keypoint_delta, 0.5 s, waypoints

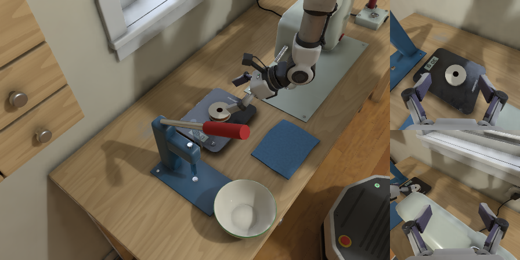R 296 509 976, -82 57 7, 7 -3 100, 96. L 51 711 685, -78 60 18, 23 0 97, 96. Camera 818, -6 78 62, 100 8 0

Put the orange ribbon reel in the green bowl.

R500500500500500500500500500 L464567511
